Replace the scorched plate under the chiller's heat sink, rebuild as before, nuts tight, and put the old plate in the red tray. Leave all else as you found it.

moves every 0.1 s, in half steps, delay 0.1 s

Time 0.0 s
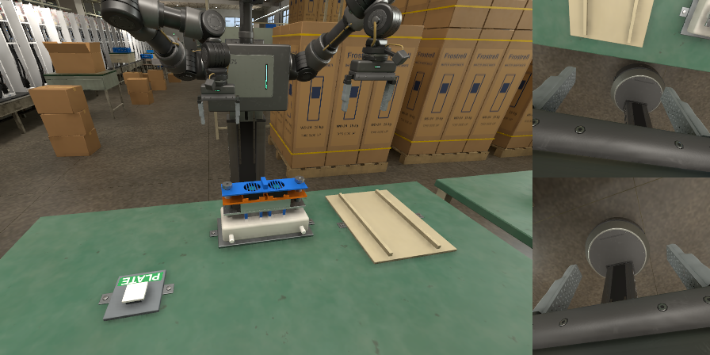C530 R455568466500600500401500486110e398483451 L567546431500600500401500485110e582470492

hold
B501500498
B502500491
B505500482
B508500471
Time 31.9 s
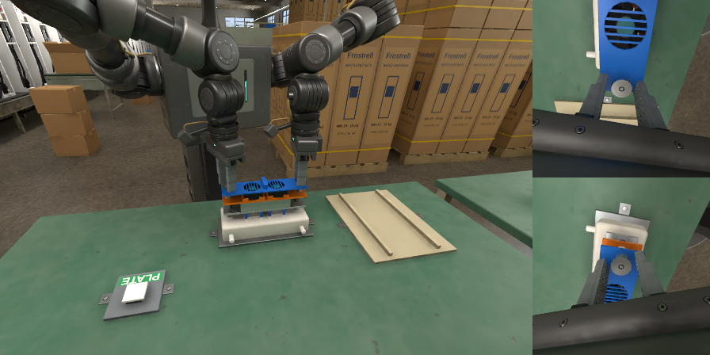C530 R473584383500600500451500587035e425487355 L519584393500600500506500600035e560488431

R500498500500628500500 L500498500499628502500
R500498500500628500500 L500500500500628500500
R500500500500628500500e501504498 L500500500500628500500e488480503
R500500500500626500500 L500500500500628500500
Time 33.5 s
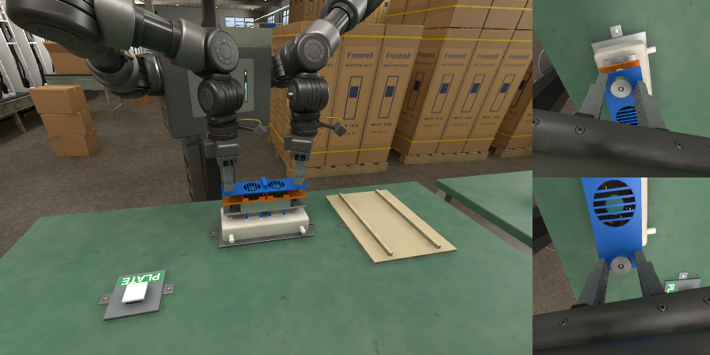C530 R473584383501600500525500403035e424492353 L520584393500600500469500405035e551476432

R499498502500524500500 L498498499500524500500
hold
hold
hold
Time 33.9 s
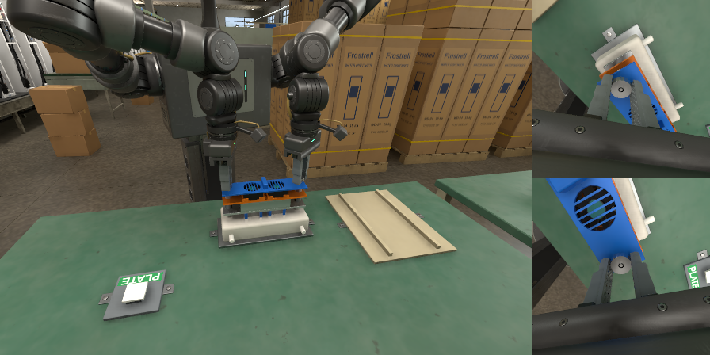C530 R473584383500600500500500400024e424493353 L520584393500600500446500416024e551476432

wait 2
R502500501500494500500 L500498500500494500500
R502498501500468500500 L500498500500468500500
R502498501500436500500e500490504 L500498500500436500500
R502498501500404500500 L500498500500404500500
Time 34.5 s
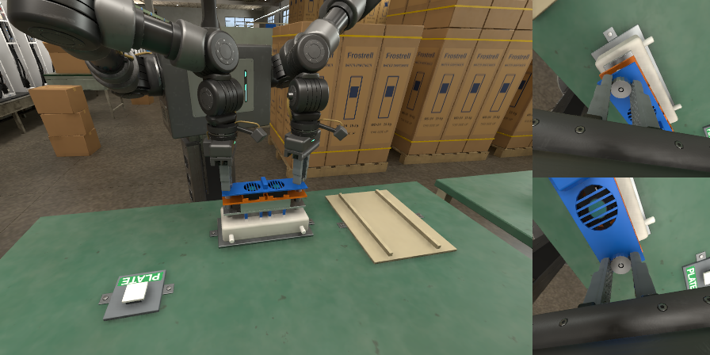C530 R473584383500600500507500400024e424493353 L520584393500600500452500412024e551476432

R502498501500384500500 L498496499500384500500e513512499
R502498501500374500500 L498496499500374500500
R501496503500372500500 L498496499500374500500
R501496503500372500500e500488504 L498496499500372500500e515514500
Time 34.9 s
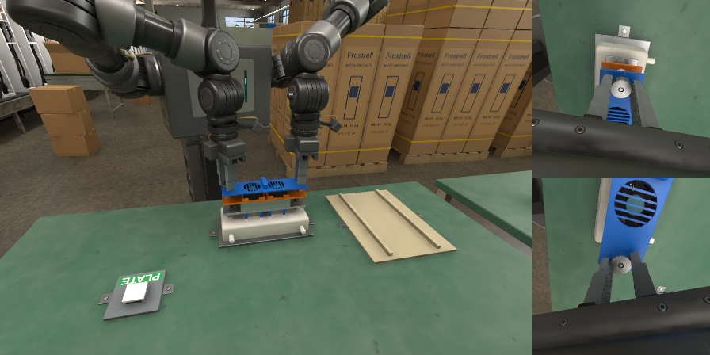C530 R473584383500600500571500429024e424491353 L520584393500600500522500402024e554479432

R501496503500370500500 L498496499500370500500
R501496503500370500500 L499494497500372500500
R499496502502370501500e498490504 L499494497500372500500e513514499
R499494502502372501500 L499494497498372499500
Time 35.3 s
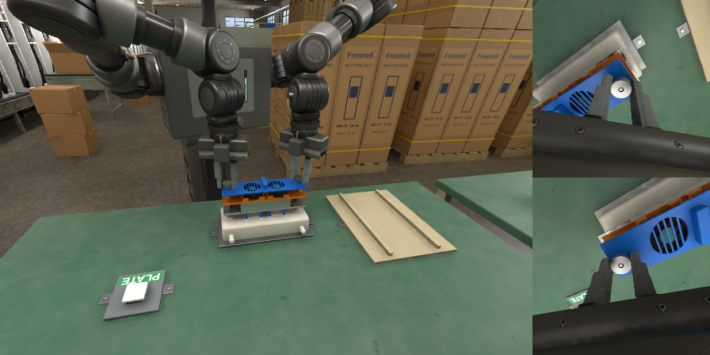C530 R473584382500600500600500508024e425490354 L520584393500600501588500453024e557483432

R499494502500372500500 L501494498498372499500
R499494502500372500500e498488504 L501494498498372499500
R497494501500372500500 L501492498498370499500
R497494501500372500500 L501492498498370499500e509510499
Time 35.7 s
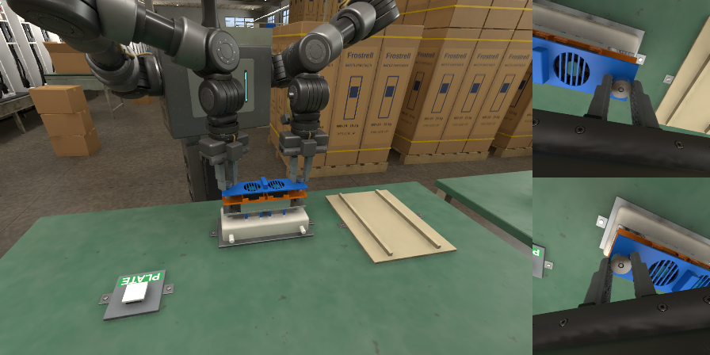C530 R473584383500600500559500581024e425489355 L519584393500600501593500535024e559486431

R497492501500372500500 L501492498499372497500e506506501
R497492501500372500500 L501492498499370497500e507512499
R497492501500372500500 L503492499499370497500e509514499
R498492499500372500500 L503490499500372500500e509512499
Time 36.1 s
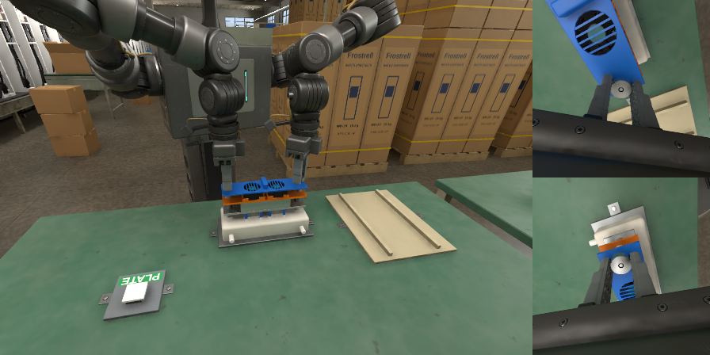C530 R473584383500600500477500597024e425488355 L519584393500600500533500594024e561489431

R498492499500372500500 L503490499500372500500e506508501
R498490499500372500500 L503490499501372498500
R498490499498372499500e499482508 L502490501501370498500e497494501
R498490499498372499500e501482509 L502490501501372498500e497488503
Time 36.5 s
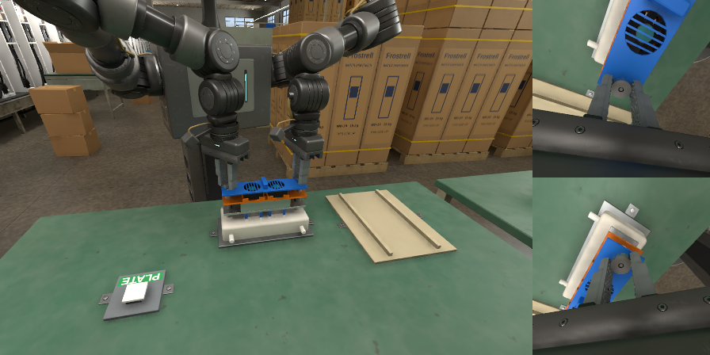C530 R473584383500600501411500545024e425486356 L519584393500600500450500587024e563493430

R499490497498376499500e501482509 L502488501501374498500e498494504
R501490498498388499500 L502488501501386498500e504504502
R501490498498412499500 L502488501500410500500e506504502
R501490498498446499500 L502488501498446499500
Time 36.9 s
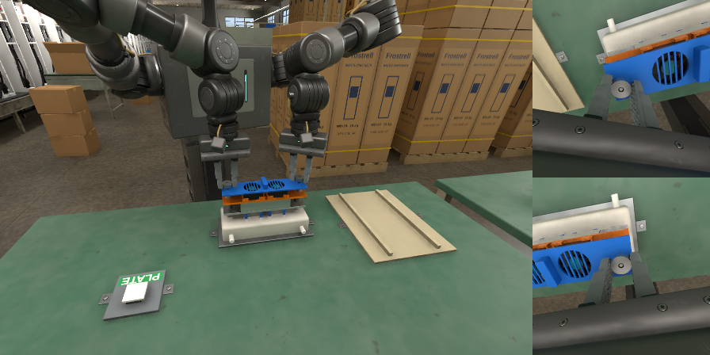C530 R473584383500600501406500465024e425484357 L519584393500600500402500521024e563493430

hold
hold
L501488503500500500500
hold
hold
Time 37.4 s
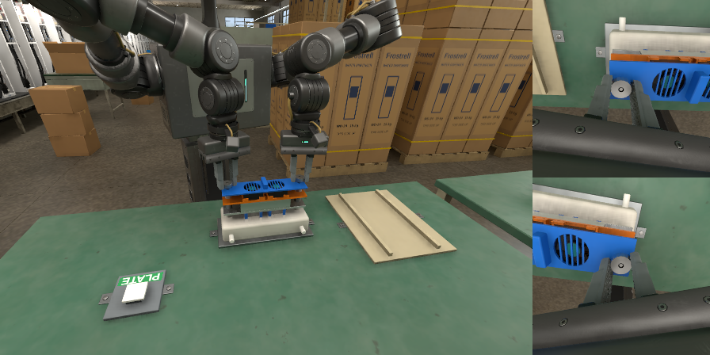C530 R473584383500600501417500444024e426484357 L519584393500600500400500497024e563494430

R501494498498502499511 L501494503500500500511
R501498498 L501496503
L501498503
R501500498500506500500 L500502500500508500500
R498502499500532500500 L501504498500532500500
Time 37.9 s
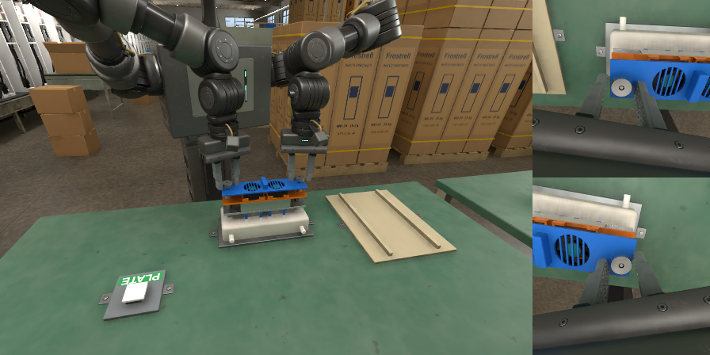C530 R473584383500600500417500444035e426484357 L520583393500600500400500497035e564494430

R498502499500564500500 L498500499500564500500
R499498502500594500500 L499498502500594500500
R499498502500614500500 L499498502500616500500e488480502
R500498500500626500500 L500500500500626500500
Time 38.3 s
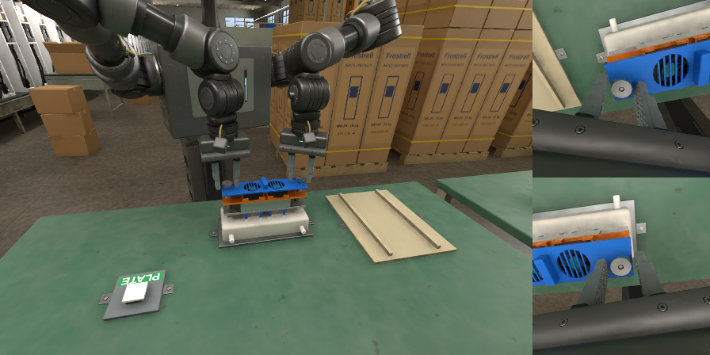C530 R473584383500600500403500477035e425485356 L519584393500600500406500533035e563493430

R500500500500628500500e500502500 L500500500498628499500
R500500500500628500500 L500500500500628500500
R500500500500628500500 L500498500500628500500e488478503
R500498500500628500500 L500498500500626500500
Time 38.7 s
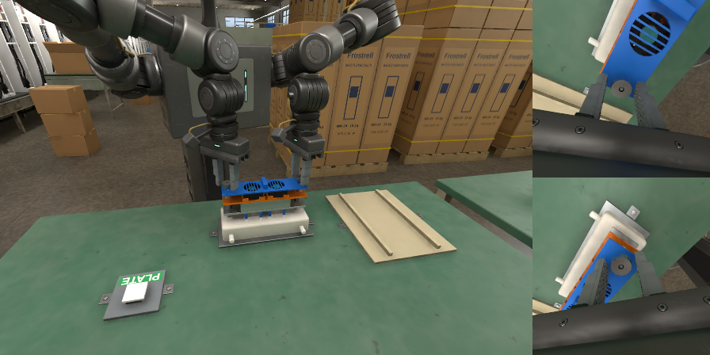C530 R473584383500600500419500559035e425486356 L520584393500600500464500593035e561489431

R500498500500628500500 L500498500500628500500
R499500502500626500500e501504498 L500500500500628500500e488480503
R500500500500628500500 L500500500500628500500
R500500500499628502500 L499500502500628500500
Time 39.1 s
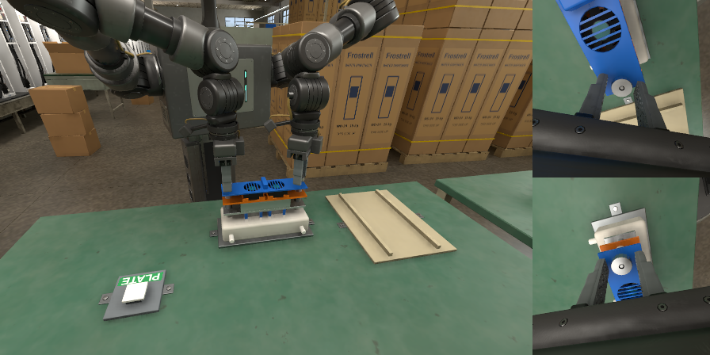C530 R473584383500600500491500600035e425488355 L520584393500600500547500588035e559486431

R500498500500628500500 L499498502500626500500
R499500502500626500500e501504498 L500498500500626500500e487480505
R500500500500626500500 L500498500499626502500
R500500500500626500500 L500498500499628502500
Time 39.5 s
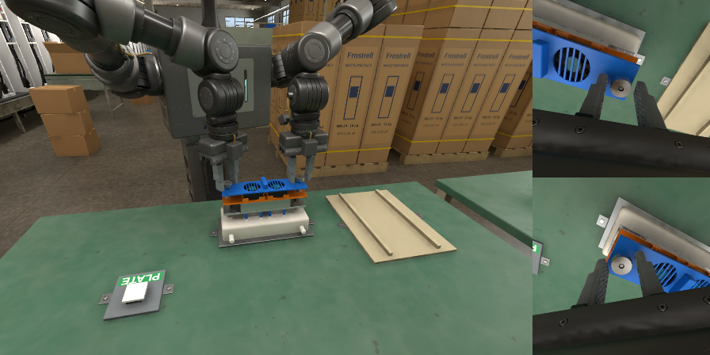C530 R473584383500600501570500571035e424489354 L520584393500600500598500522035e556482432

R500498500500630500500 L500500500500628500500e483478504
R500500500500628500500 L500500500500628500500
R500498500500626500500e502500501 L498500499500626500500
R500500500500626500500 L500498500500626500500
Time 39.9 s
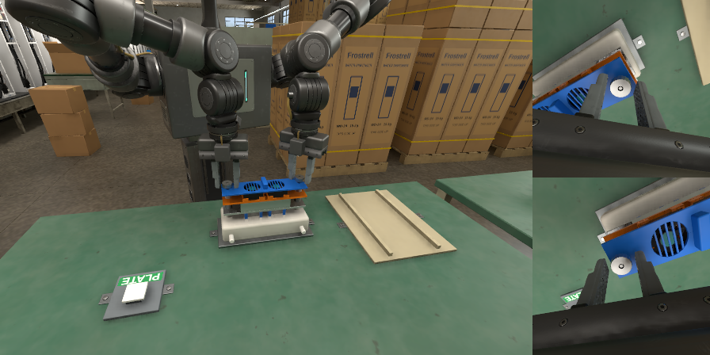C530 R473584383500600500600500493035e424491353 L520584393500600500580500440035e553478432

R502498501500628500500 L500498500500628500500e496494500
R500500500500630500500 L501500503500630500500
R500500500500626500500 L500500500500624500500
R499500502502612501500e502504501 L500500500500610500500e502502501
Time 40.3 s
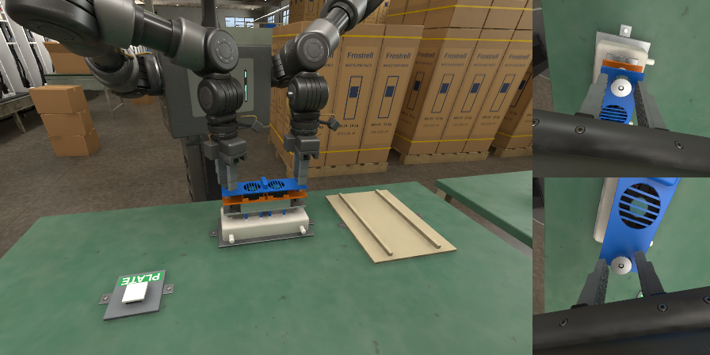C530 R473584383501600500560500420035e424491353 L519584393500600500507500400035e552477432

R499500502500590500465 L498498499500590500465
R500498500500554500500 L500500500500556500500
hold
hold
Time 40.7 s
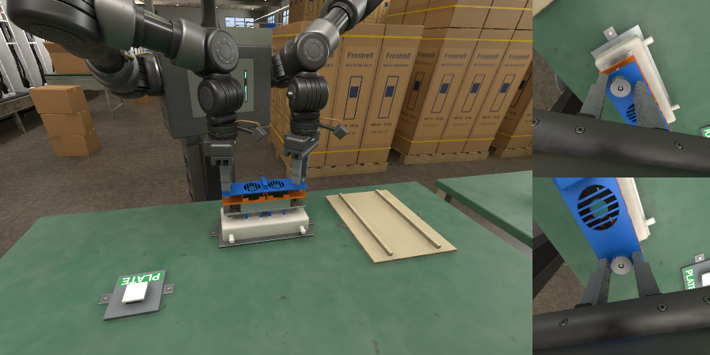C530 R473584383500600500502500400025e424492353 L519584393500600500448500415026e551476432

L500500500
hold
R500500500500496500500 L500500500500494500500
R500498500500470500500 L500500500500468500500
R500498500500436500500 L500500500500438500500
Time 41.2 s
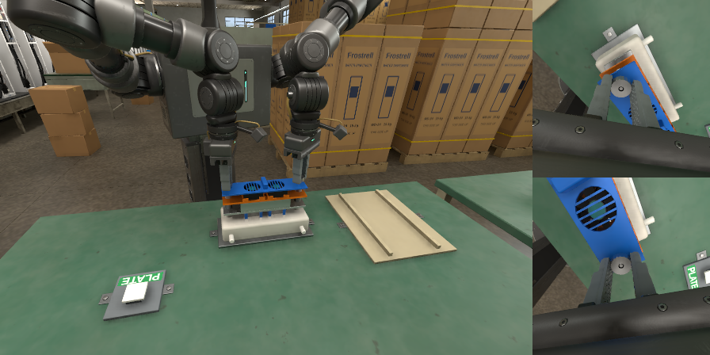C530 R473584383500600500501500400024e424492353 L520584393500600500447500415024e551476432

R500498500500404500500e500492504 L500498500500406500500
R500498500500386500500 L500498500500386500500
R500498500500374500500 L500498500500374500500
R500498500500372500500e500490504 L500498500500372500500
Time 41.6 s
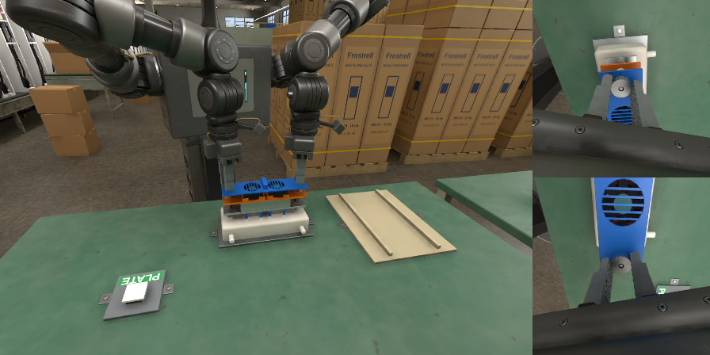C530 R473584383500600500554500416024e424491353 L520584393500600500500500400024e554479432

R499496502500372500500 L500498500500370500500
R499496502500372500500 L500496500500372500500
R499496502500372500500 L500496500500372500500
R499496502500372500500e502488505 L501496498500372500500e512514498
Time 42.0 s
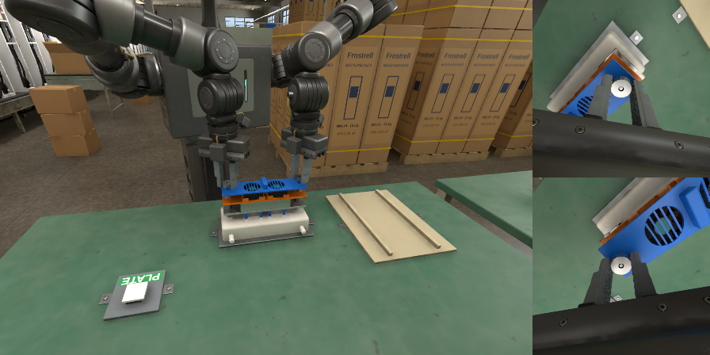C530 R473584383500600500599500486024e424490354 L520584393500600500576500435024e557483432

R499494502500372500500 L501496498498372499500
R499494502500372500500 L501496498498372499500
R499494502500372500500 L501494498498372499500
R499494502500372500500e501488507 L501494498498372499500e507512499
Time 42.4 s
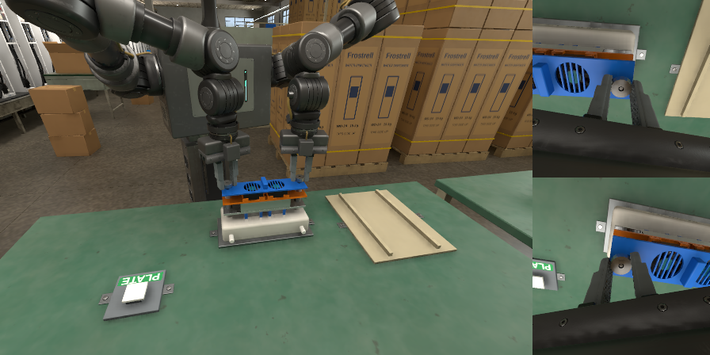C530 R473584383500600501575500567024e425489354 L519584393500600500599500516024e560487431

R497494501500372500500 L501494498498372499500
R497492501500372500500 L501494498498372499500
R497492501500372500500 L501494498500372500500e505512498
R498492499500372500500 L501492498501372498500
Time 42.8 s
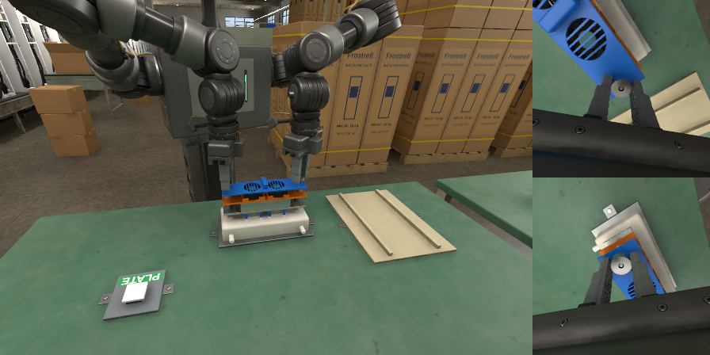C530 R473584383500600500499500600024e425488355 L519584393500600500553500585024e562491431

R498492499500374500500e499484508 L501492498501374498500
R498492499500372500500e498482510 L501492498499372497500e497494501
R499496502500372500500e501486509 L502494501498372499500e497488503
R500498500500374500500 L500498500500374500500
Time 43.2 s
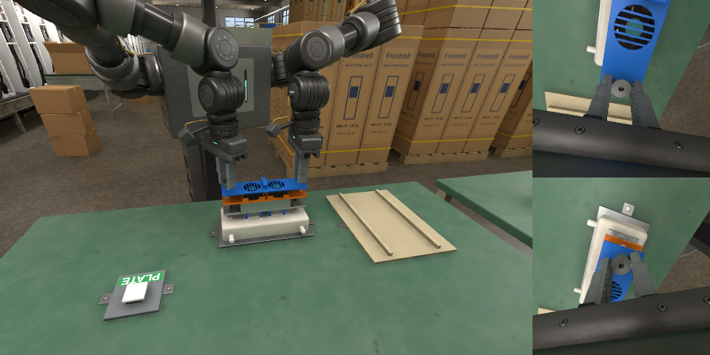C530 R473583383500600500423500563024e425485356 L519583393500600500469500595024e563492430

R500500500500374500500 L500500500500372500500e505512498
R500500500500376500500 L500500500500376500500e496494500
R500498500500390500500 L500498500500390500500
R500496500500410500500 L499496502500410500500
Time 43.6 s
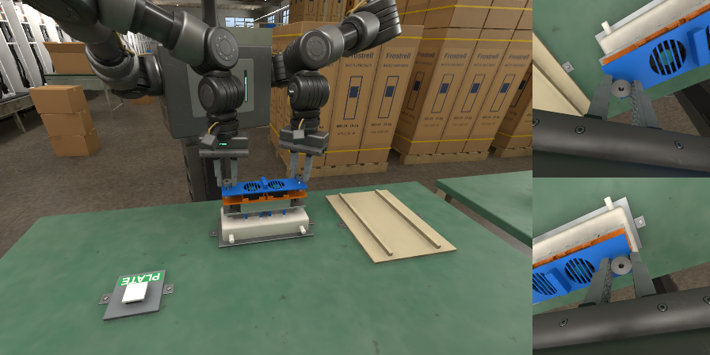C530 R473583383500600500401500483024e425484357 L520583393500600500408500539024e563492430

R500498500500446500500 L500498500500446500500
R500500500500476500500 L500500500500478500500
R500500500
hold
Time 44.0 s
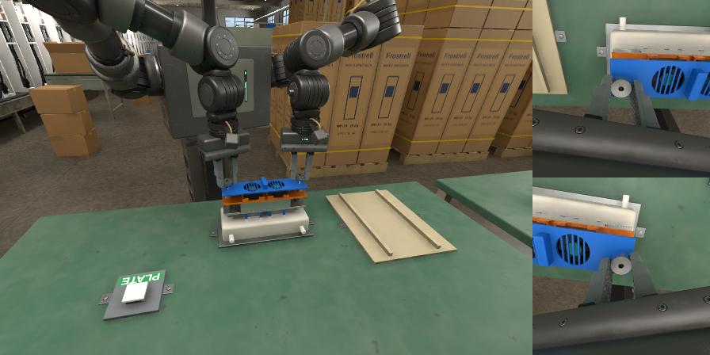C530 R473582383500600500417500444024e425484357 L520582393500600500400500498024e563492430

hold
hold
R500484500 L502492501e498488504
R500466500500502500500 L502484501e497482507
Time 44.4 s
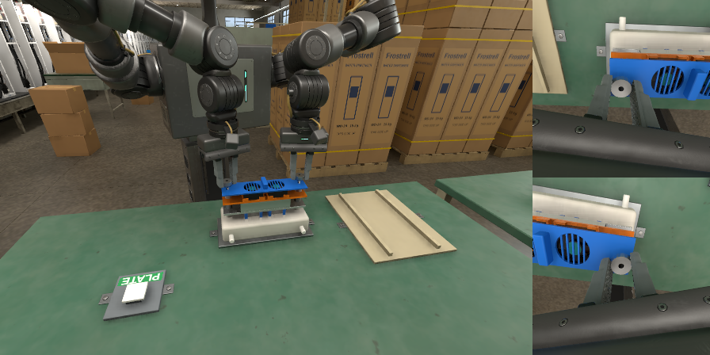C530 R473582383500600500417500444024e425484357 L519582393500600500400500498024e563492430

R496452500500512500500 L500470500
R487454499500526500500 L499462502
R476474496500558500500e469480502 L503460503500502500500
R462500493500590500500e466496492 L507468509500506500500
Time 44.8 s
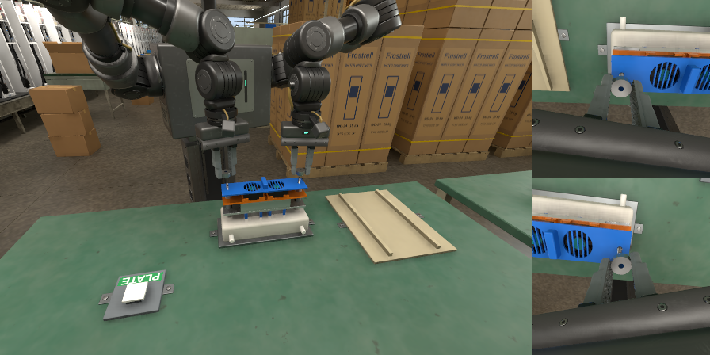C530 R472575383500600500413500450024e421479359 L520577393500600500400500498024e562488432

R454520491500612500500e468512484 L513482514500510500500
R451530492500620500500e466522479 L518498523500516500500
R451532492500620500500e467524480 L527514533502522501500
R451532492500620500500e467524481 L534522543502528501500
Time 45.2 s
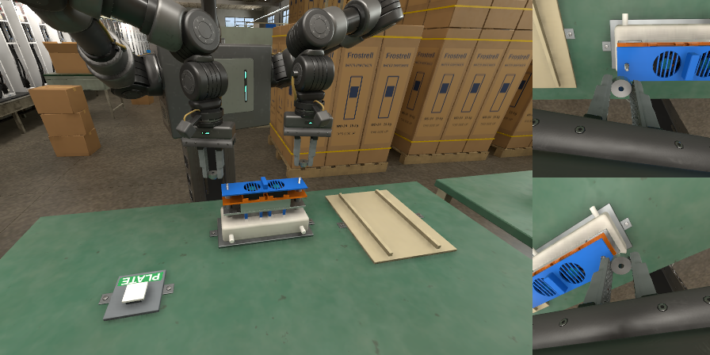C530 R464577381500600500401500517024e414480356 L522573395500600500400500504024e565485436

R455532494500622500500e468524482 L541530552500534500500
R459536494500622500500e474524485 L545536558500538500500
R462538493500622500500e478526484 L550542562500542500500
R466540494500620500500e483528484 L550544560500544500500
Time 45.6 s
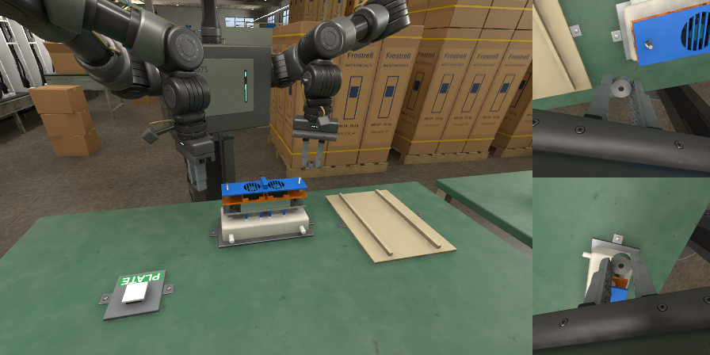C530 R455584380500600500445500583024e408485353 L529579405500600500403500526024e573488442

R471542496500620500500e489530485 L546552556500546500500
R473544497500622500500e495534487 L539562551500548500500
R480546496500622500500e497534486 L531572539500550500500
R482548497500622500500e502538486 L522580529501550498500
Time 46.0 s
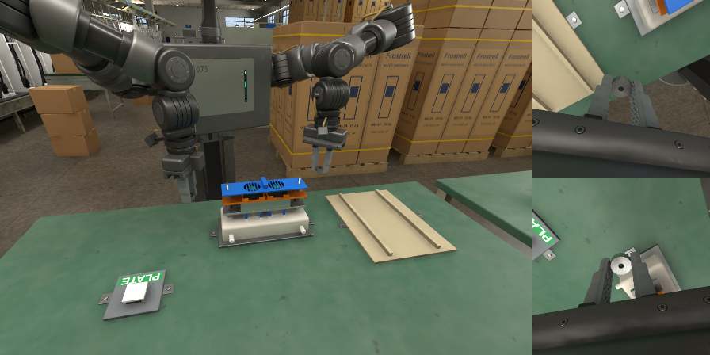C530 R449592379500600500523500597024e405491350 L538589416500600500416500555024e583495449

R488552497500622500500e506540485 L514584519501548498500
R490552498500620500500e508542486 L507582509500542500500
R494556498500620500500e514544488 L503572503500536500500
R498556499500622500500 L502564501500530500500
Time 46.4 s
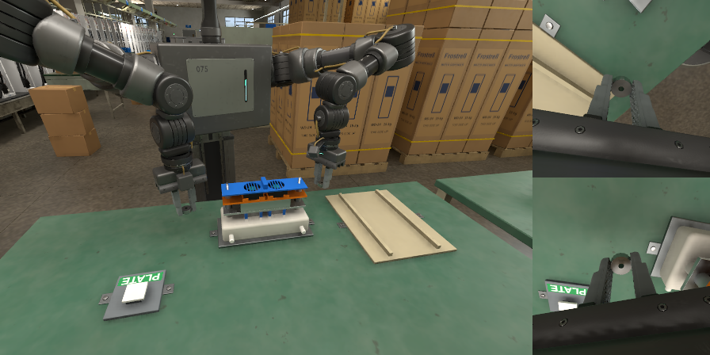C530 R446602378500600500587500549024e406499347 L542605420500600500438500578024e587507449

R499556502500620500500 L500550500500524500500
R500554500500614500500 L500538500500518500500
R500546500500586500500 L498526499
R500534500500554500500e499550493 L500520500
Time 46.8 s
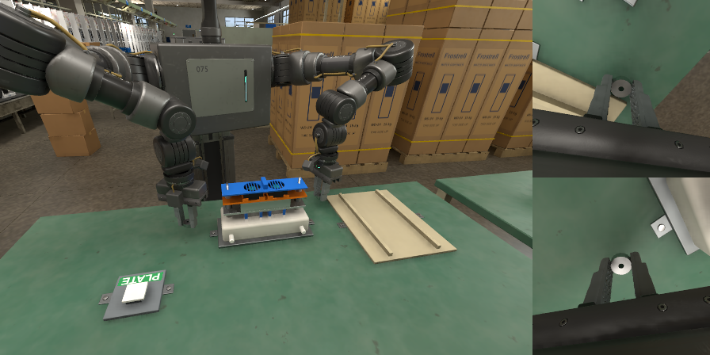C530 R446613378500600500596500472024e409508345 L542616420500600501453500588024e587516446

R499526502500526500500 L499518502
R499524502 L499516502
R500516500 L500510500
R500508500498500499514 L500504500500500500514
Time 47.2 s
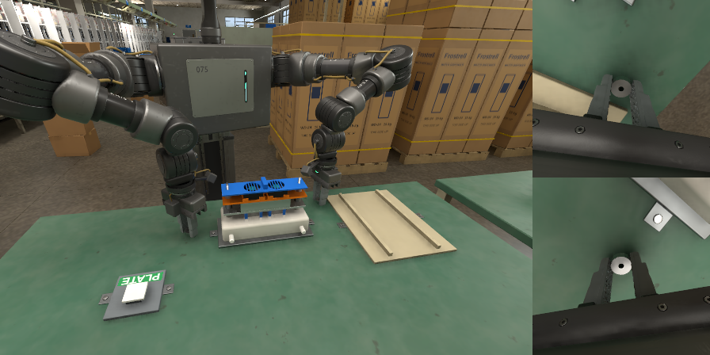C530 R446620378500600501586500448024e408517343 L542620420500600500454500589024e587519446

hold
R500502500500500500500
hold
R500498500 L500498500
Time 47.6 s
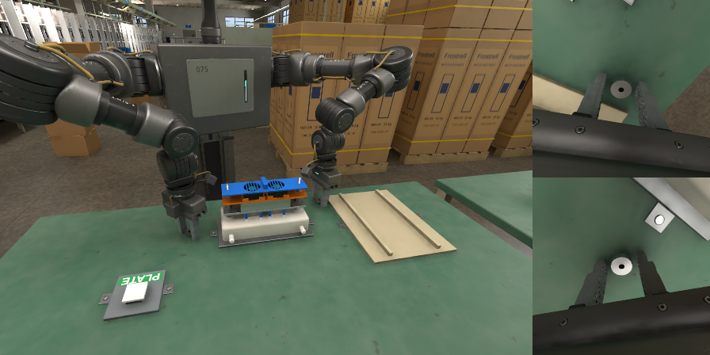C530 R446621378500600500585500448038e409518343 L542621420500600500454500589038e587520445

hold
hold
hold
R500482500500508500500 L500484500
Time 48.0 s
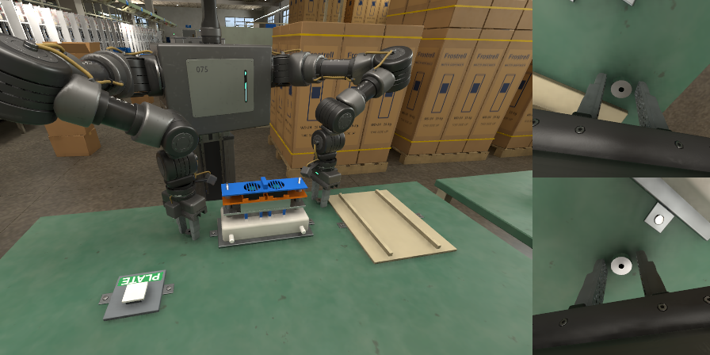C530 R446621378500600500585500448038e408517343 L542620420500600500454500589038e587519445

R500460500500518500500 L500462500500502500500
R500422500500536500500 L500426500498506499500e499438513
R496394500500550500518 L499400502500508500500e500416522
R484368491500564500500 L500374500500510500500e499394534
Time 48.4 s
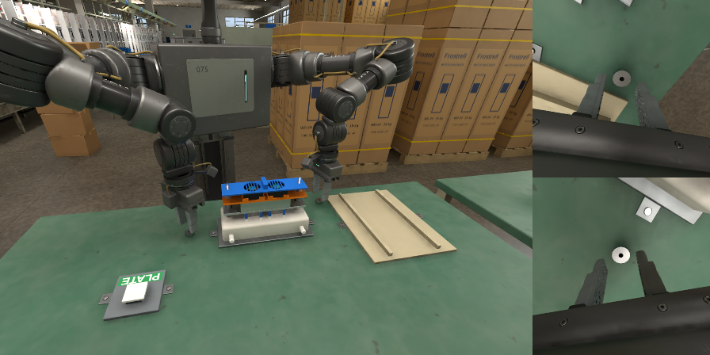C530 R446610378500600500576500435038e407511344 L542611420500600500456500590038e587514447

R468364482500570500500 L496366500500510500500
R452376469500570500500 L483366489500512500500
R440398462502562501500 L466378477500512500536
R444432463502546501500 L442408458502514501500
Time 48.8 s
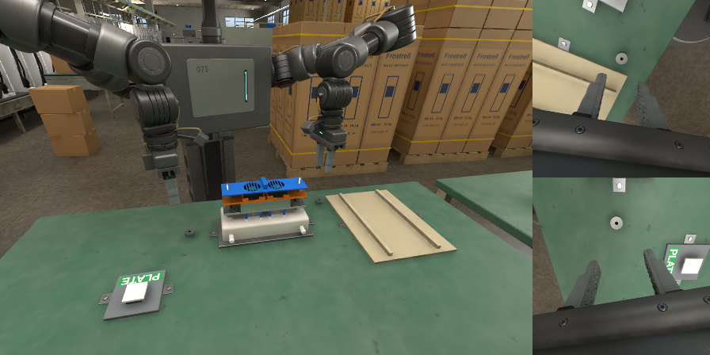C530 R439585374501600499539499408056e392490350 L540585419500600499462501593038e585494453

R460458472502530501500e435474525 L417438441502514501500e427448443
R480480485501516503500e472484514 L398470424502512501500e408468415
R494492493 L390488416500510500500e398484407
L384500416500510500500e392500406
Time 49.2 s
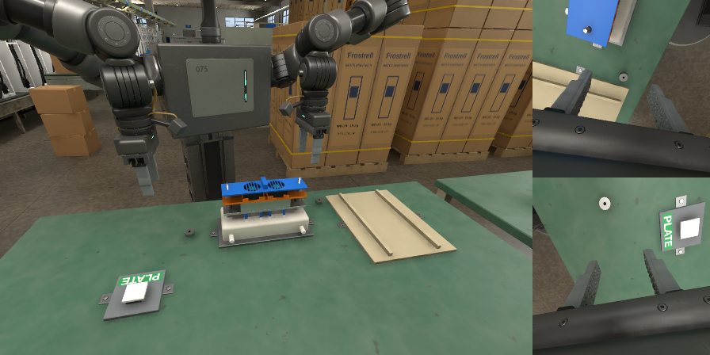C530 R432577369500600500521500402056e377484355 L523574407500600500470500596074e572483444

L386502419500512500500e392504417
L394508427499510502500e400510429
L415516440497508501500
L444542459
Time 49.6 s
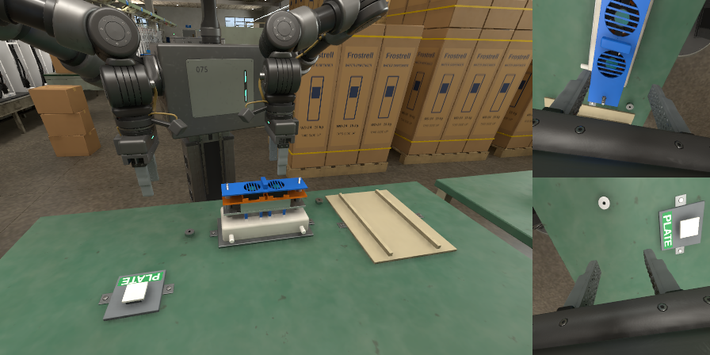C530 R432577369500600500521500402056e378484355 L502575392500600501477499597074e551483428

L471566477
L491578492500502500500
L499570497
L502556501
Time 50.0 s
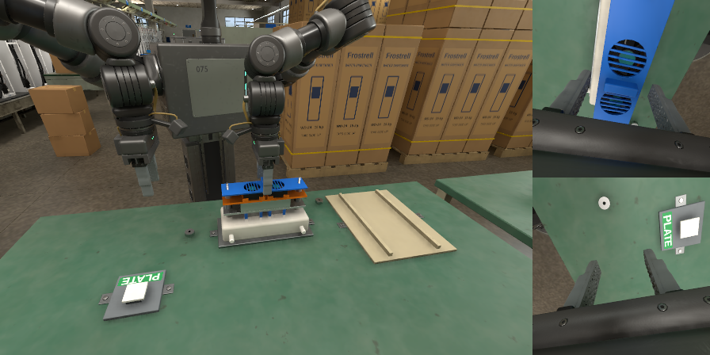C530 R432577369500600500521500402056e378483355 L496587388500600500479500598074e543491420

L500538500
L499520502
L500508500499500502460
L502500501499500502460
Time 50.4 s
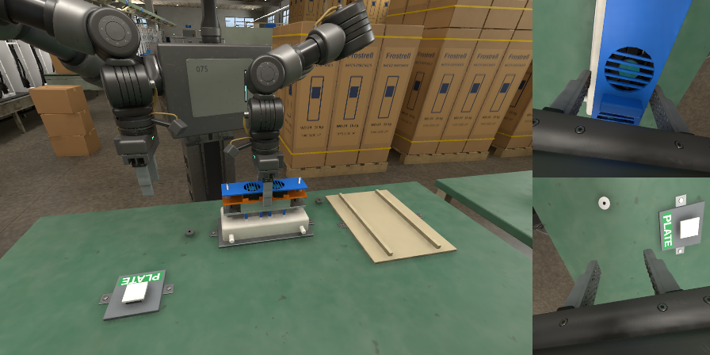C530 R432577369500600500521500402056e378483355 L496594388500600500479500598074e543498417

L502498501500500500460
L500498500500500500460
L497500501500500500460
L500500500500500500490
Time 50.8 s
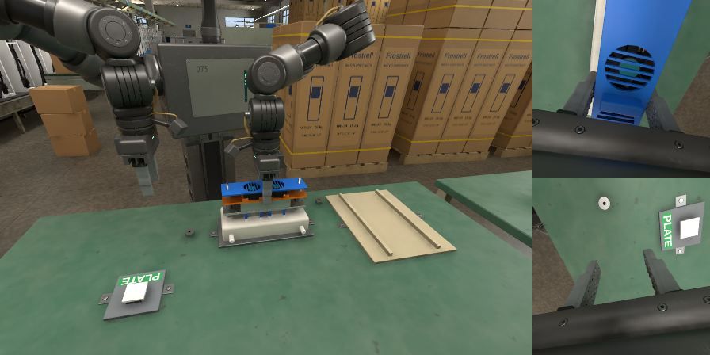C530 R432577369500600500521500402056e378484355 L496594388500600500479500598057e543498417

L500500500500500500490
L500500500500500500490
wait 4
L500486500
L500468500
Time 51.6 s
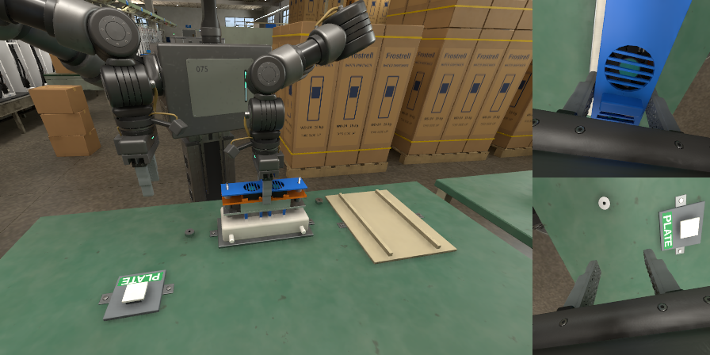C530 R432577369500600500521500402056e378484355 L496594388500600500479500598057e543498417

L500444500e497456516
L501428503e497446523
L502418501e497438527
L506420502e502448527
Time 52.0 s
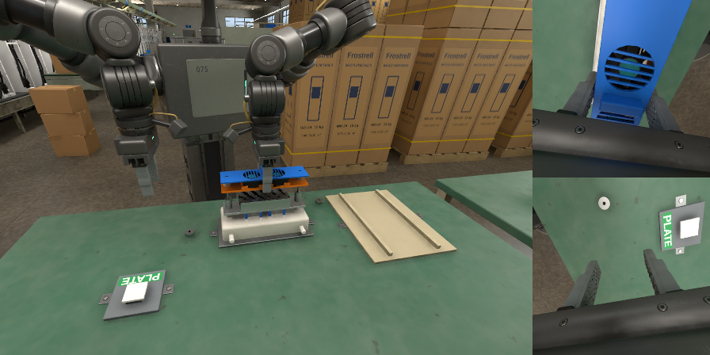C530 R432578369500600500521501402056e378484355 L496583388500600500480500598057e543491420

L523436503e514458528
L543456507
L573480512
L600496516
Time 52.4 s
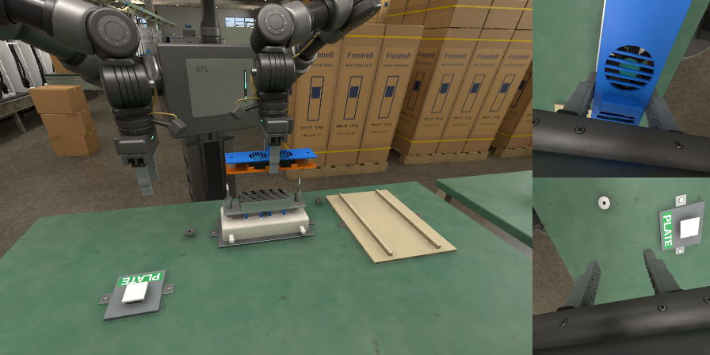C530 R432577369500600500521500402056e378484355 L502572389500600500480500598057e546482426

L627506519
L641508521e591504562
L648510524e589506568
L648510524e580508568
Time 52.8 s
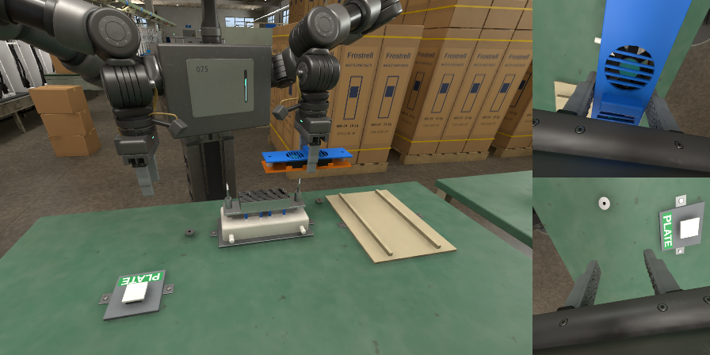C530 R432578369500600500521501402056e378484355 L527573392499600500480500598057e562483435

L649512522e574514566
L650518516e564518560
L644534504e551530543
L636554492e539544521
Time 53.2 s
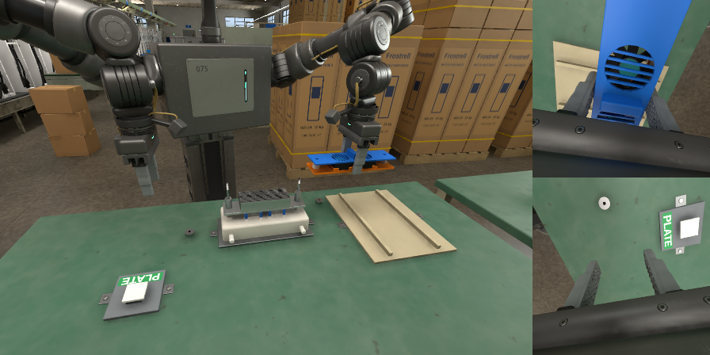C530 R432577369500600500521500402056e378483355 L556576396499600500480500598057e577486449

L628574476e526556496
L613588465499498497500e518574477
L594604464e512590466
L572614468e510602467
